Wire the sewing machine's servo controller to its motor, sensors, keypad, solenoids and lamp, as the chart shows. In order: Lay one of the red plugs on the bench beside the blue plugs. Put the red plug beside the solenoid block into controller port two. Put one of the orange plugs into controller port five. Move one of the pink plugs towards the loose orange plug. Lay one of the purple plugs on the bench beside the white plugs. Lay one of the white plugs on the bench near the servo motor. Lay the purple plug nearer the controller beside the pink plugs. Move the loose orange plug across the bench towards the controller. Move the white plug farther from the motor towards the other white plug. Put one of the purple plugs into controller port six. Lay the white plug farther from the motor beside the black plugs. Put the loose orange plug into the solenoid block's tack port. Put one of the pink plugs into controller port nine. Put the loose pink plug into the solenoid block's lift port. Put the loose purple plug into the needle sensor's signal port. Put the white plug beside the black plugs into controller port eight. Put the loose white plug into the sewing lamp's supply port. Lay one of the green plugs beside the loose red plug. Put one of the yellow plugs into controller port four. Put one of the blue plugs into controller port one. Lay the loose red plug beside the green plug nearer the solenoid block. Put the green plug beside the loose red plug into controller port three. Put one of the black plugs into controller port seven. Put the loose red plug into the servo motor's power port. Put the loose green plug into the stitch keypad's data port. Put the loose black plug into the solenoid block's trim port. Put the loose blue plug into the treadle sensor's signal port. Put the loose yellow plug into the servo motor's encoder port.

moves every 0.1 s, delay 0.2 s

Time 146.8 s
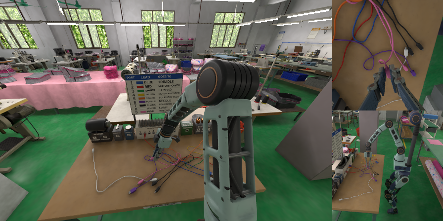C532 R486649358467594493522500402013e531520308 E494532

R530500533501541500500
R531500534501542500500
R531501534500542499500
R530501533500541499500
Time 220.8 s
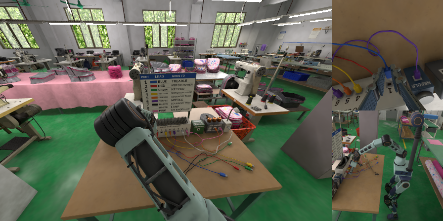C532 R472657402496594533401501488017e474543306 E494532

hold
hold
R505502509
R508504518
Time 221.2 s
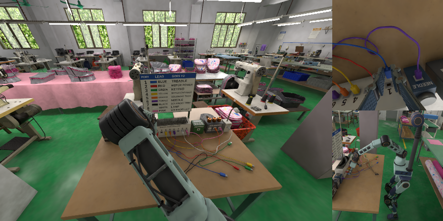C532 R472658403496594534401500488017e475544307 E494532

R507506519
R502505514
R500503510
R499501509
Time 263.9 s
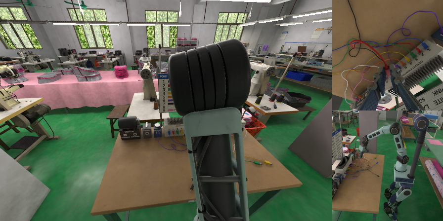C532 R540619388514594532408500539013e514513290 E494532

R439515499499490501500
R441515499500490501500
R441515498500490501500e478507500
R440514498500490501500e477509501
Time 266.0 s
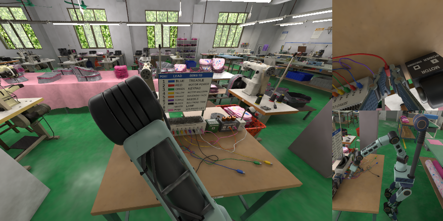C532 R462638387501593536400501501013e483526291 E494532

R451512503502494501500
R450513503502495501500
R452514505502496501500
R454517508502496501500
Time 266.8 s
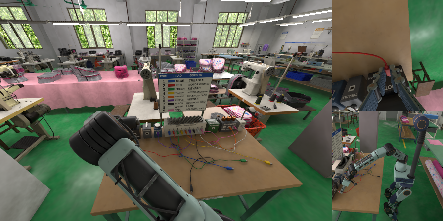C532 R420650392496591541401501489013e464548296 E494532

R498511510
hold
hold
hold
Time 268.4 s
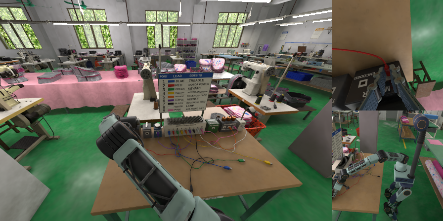C532 R417660408495591541401500488013e464565311 E494532

R499500509
R498500512
R498500513
hold
hold
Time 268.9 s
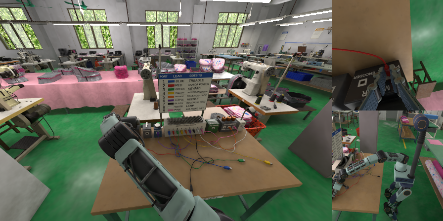C532 R417660410496592540401500488013e464567313 E494532

R499501508
R499501507
R499500503
R500500498
hold
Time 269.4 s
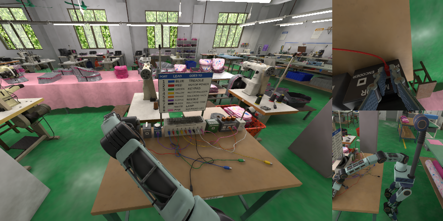C532 R417660411495592540401500488013e464567314 E494532

R500499498
hold
hold
R500499498500500500510
R500499498500500500509
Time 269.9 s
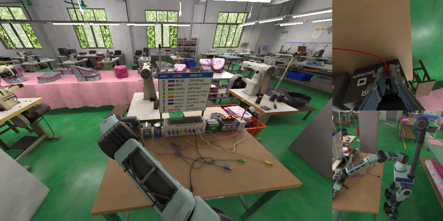C532 R417660410495591541401500488013e464565311 E494532

hold
hold
R501494496
R502481488e498482486
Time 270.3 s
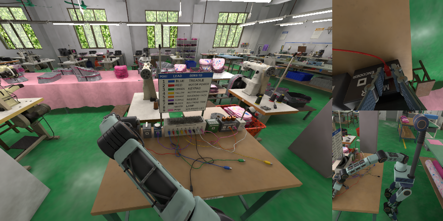C532 R417660409495591541401500488022e464565311 E494532

R508471482500502500512
R518468477500504500500
R535476480499508499500
R553488485499513499500
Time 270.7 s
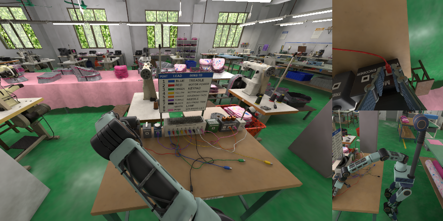C532 R418653405495591541401499489024e464558306 E494532

R563499490499515499500
R566501491499516500500
R567501491499517500500
R568501490499517499500
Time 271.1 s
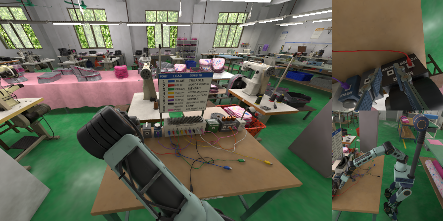C532 R439646398502591541400500505034e469543297 E494532

R567501490499516499500
R567501490498516499500
R566501491498516499500
R567501491499517500500e510492502
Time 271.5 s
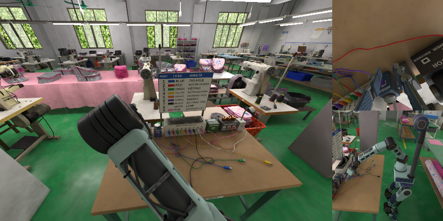C532 R471647393512592538405499531034e477533295 E494532

R566501491499517500500
R566501490499516499500
R567501490499516499500
R566501490499516500500
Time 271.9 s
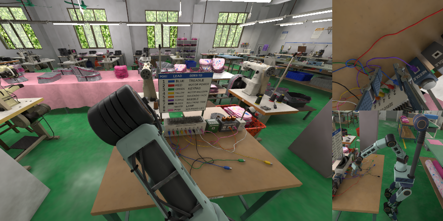C532 R496648390519592534414499551034e481530296 E494532

R565501491499516500500
R565501491499516500500
R567501490500516500500
R565501490500516500500
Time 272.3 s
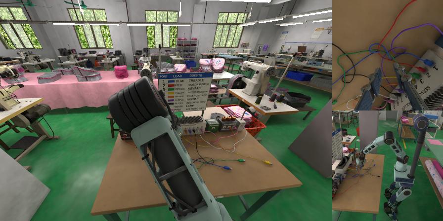C532 R528648385527593526430500572034e491528303 E494532

R566502489499516500500
R565503490499515500500
R565504490500516500500
R566505490500516500500
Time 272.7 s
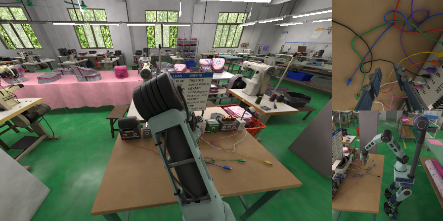C532 R553649381531593520447500585034e498528309 E494532

R566506490500516500500
R564507490500515500500
R564507490500515500500e530518525
R564507490500516500500
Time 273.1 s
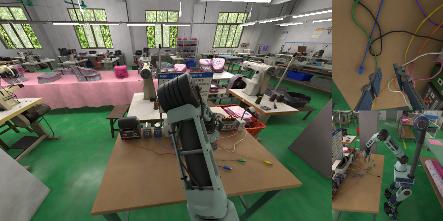C532 R582651377534594511469500595034e511531319 E494532

R564508490500516500500
R563508490500515500500
R554507492501513500500
R542505494501510500500
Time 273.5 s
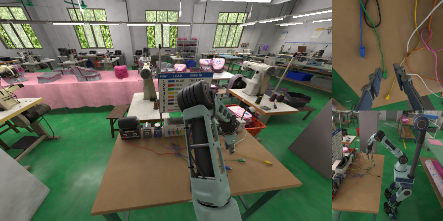C532 R610654372534594502492500600034e526539330 E494532

R525502496500506500500
R510500498
hold
hold
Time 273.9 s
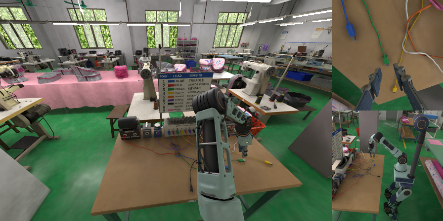C532 R628656370533594497508500600034e538547335 E494532

hold
R501516499500499500500
R503530498500498500500
R503534497
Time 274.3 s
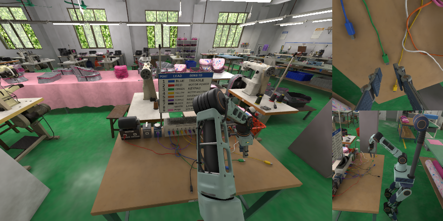C532 R629656369534594497508500600034e538547335 E494532

R501528498501499499500
R500523499
R500519500500499500500
R500511500
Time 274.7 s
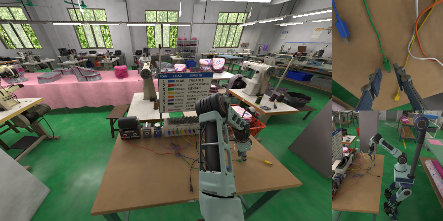C532 R630670369534594498506500600034e543553339 E494532

hold
hold
R500502500
R500500500500500500490
R500500500500500500490
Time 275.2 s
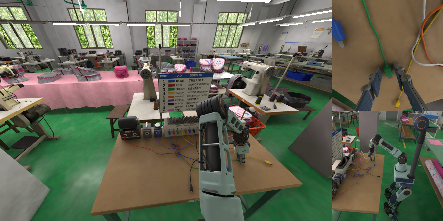C532 R630673369534594498505500600034e543555339 E494532

R500500499500500500490
R500500500501500500473
hold
R500500500
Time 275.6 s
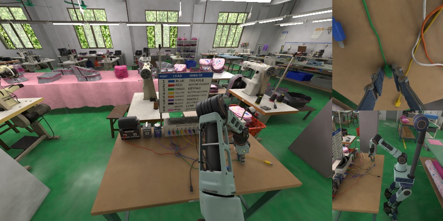C532 R630673369534594498505500600023e543554339 E494532

hold
hold
hold
hold
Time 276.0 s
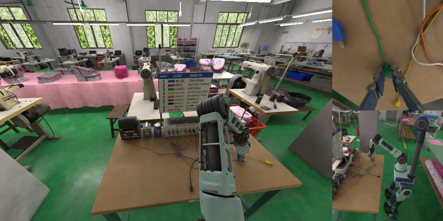C532 R630673369534594499505499600017e543554339 E494532

R500487500500499500500
R499473502500495500500
R498461506499483500500
R496457510499471500500
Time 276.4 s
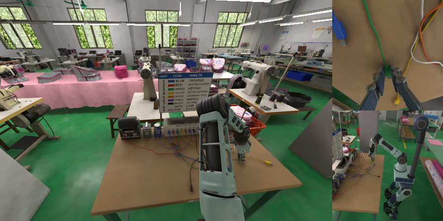C532 R629670369534594499504499600017e543553338 E494532

R493459514500464500500
R490467519500463500500
R485478527500462500500
R481489533500461500500e521488482
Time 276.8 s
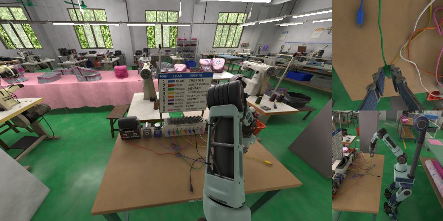C532 R626651375531594516454500589017e547533323 E494532

R479496536500461500500e523496488
R478498538501461500500e526501491
R477499539501461501500
R476501540501462501500
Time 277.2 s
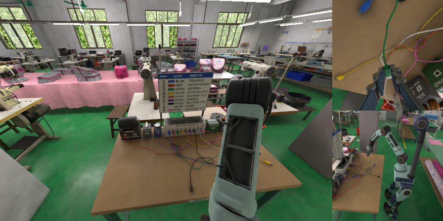C532 R618648390518594530413501549017e557531318 E494532

R478505544501466501500
R481510546501471501500
R485515543501480500500
R490518536502488500500
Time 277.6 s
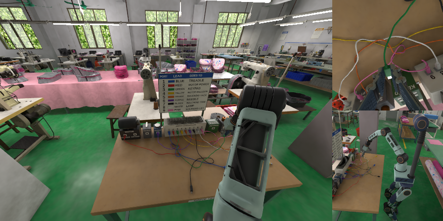C532 R609649406502594534400500505017e564536319 E494532

R493518527502494500500
R497517518501498500500
R498510509
hold
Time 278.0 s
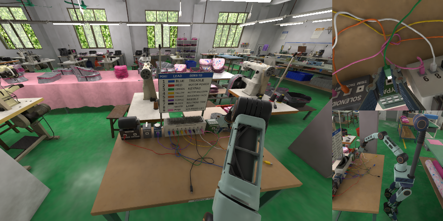C532 R605656420496594535401500488017e569549327 E494532

hold
hold
R504503508
R507505516
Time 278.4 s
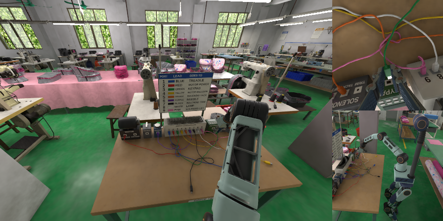C532 R605658421496593536401500488017e569552329 E494532

R505507517
R501505513
R500503510
R500502509
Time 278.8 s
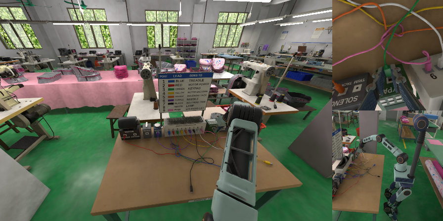C532 R607660427496594535401500488017e570559332 E494532

R499501511
R497500514
R497501516
R498501515
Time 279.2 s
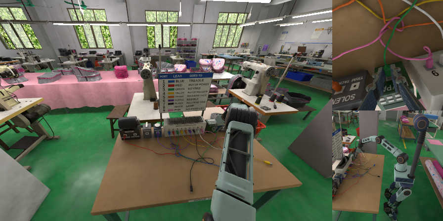C532 R607660431496594535401500488017e570564335 E494532

R498501513
R498501511502500500500
hold
hold
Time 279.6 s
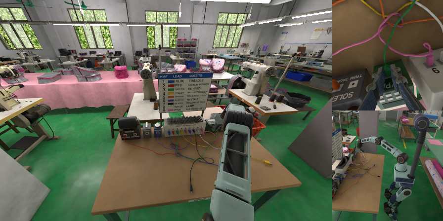C532 R606660433496594533401500488017e570568337 E494532

R498501512
R498501513
R498501514
hold
hold
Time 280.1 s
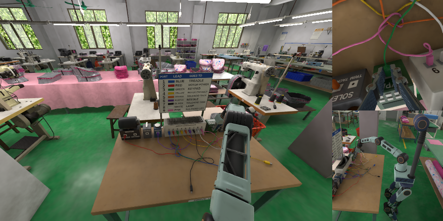C532 R607660433495594533401500488017e570568338 E494532

R499501505
R500500499
R500500497
hold
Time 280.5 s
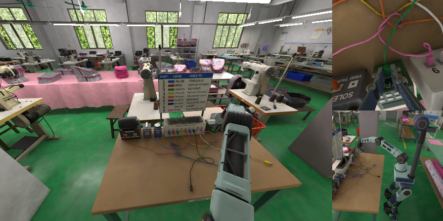C532 R607660433495594534401500488017e570567337 E494532

hold
R500499498500500500510
R500499498500500500509
hold
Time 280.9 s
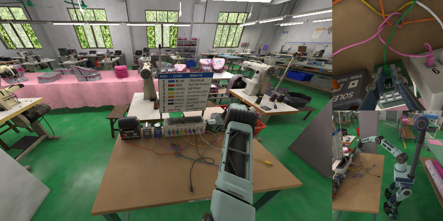C532 R607660432496593535401500488017e570564335 E494532

hold
R500499499
R501488493
R501476486500499500504
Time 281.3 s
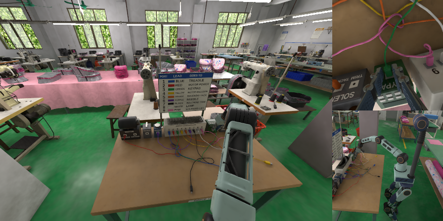C532 R607660432496593535401500488026e570564335 E494532

R497468477500494500500
R492469469499488500500
R482480461499476500500
R470493456499465501500
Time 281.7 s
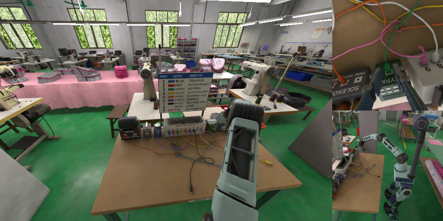C532 R606652426495593536401500484030e570554330 E494532

R465501454499461501500e509479477
R464502453500459500500e506483480
R464502454500459500500e506486482
R465503453499459500500
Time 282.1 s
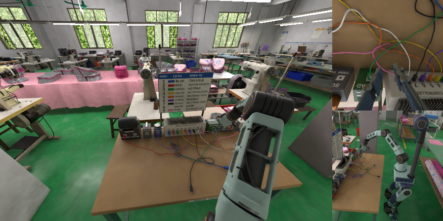C532 R595647408480594529418500443030e572541319 E494532

R466503454499459500500
R465503453499459500500
R465502453499459500500
R466502453499459500500
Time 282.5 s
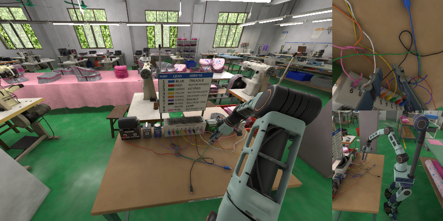C532 R578648385467594511473501404030e574533309 E494532

R466502453499459500500
R466503454499460500500
R465505453499459500500
R465507453499459500500
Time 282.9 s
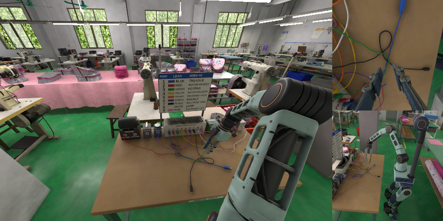C532 R564649365468594490532501405030e570528305 E494532

R466509453499460500500
R466510453499460500500
R467510455499461500500
R468510457500462500500
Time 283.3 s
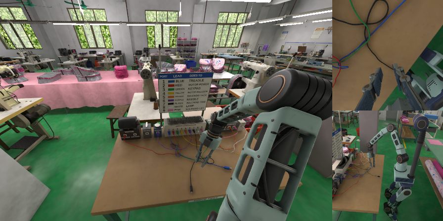C532 R549652344480594473581500441030e563523303 E494532

R476508467500471500500
R484506477500480500500
R492503488499490501500
R497501496499497501500
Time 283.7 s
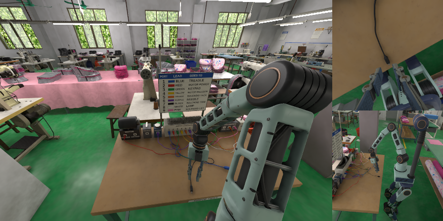C532 R538656329495594467599500483030e557520302 E494532

hold
hold
R502515501
R505530502
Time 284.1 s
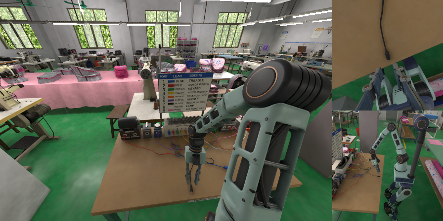C532 R536657326497594466600500493030e556520302 E494532

R504532502500501500500
R502527501
R501523500
R501519501
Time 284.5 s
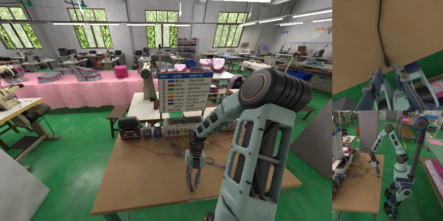C532 R537666326497594465600500492030e559526310 E494532

R500511501
hold
R500502500
hold
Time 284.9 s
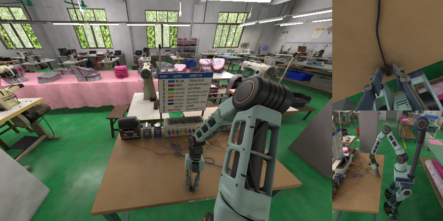C532 R538674327497594465600500492030e560531316 E494532

hold
R500501500
R500500500500500500490
R500500500500500500490
R500500500500500500471
hold
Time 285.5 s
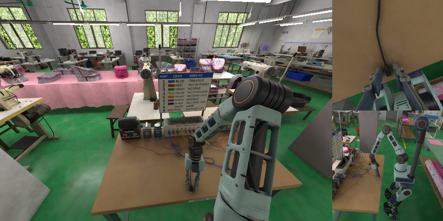C532 R538674327498594466600499492029e560531316 E494532

hold
hold
hold
hold
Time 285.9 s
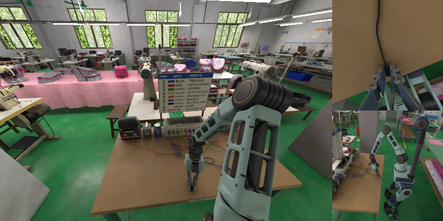C532 R538674327498594466600499492013e560531316 E494532

R500486501500503500500
R501472502500507500500
R504467505500520501500
R506469510500533501500
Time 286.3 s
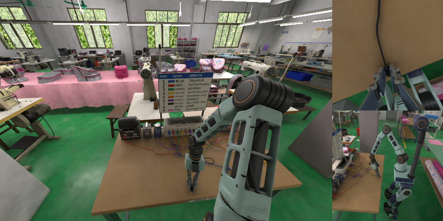C532 R538672327497594466599499490013e560529313 E494532

R508469514499540501500e501483471
R509470515499542500500
R513473519500541500500
R519478524500541501500
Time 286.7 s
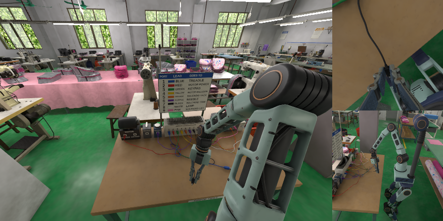C532 R540658331483594471587500450013e560521301 E494532

R527485532499541501500
R534490540499541500500
R538494544500540500500
R540494545501541500500
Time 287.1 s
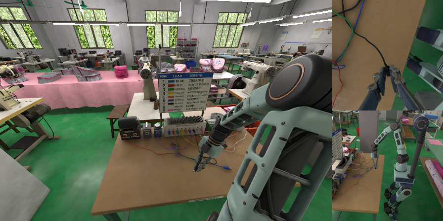C532 R548648341469594486541500409013e561517293 E494532

R540495545501541500500
R541495546500541499500
R541495546500541499500
R540495545501540499500
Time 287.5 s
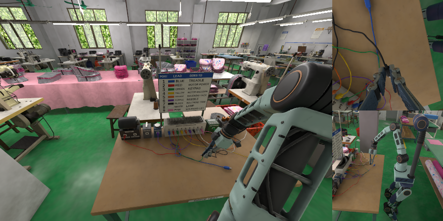C532 R564645360466594506481499402013e566520296 E494532

R540495545501540499500
R541495546500541500500
R539496544500540500500
R537496542501538499500
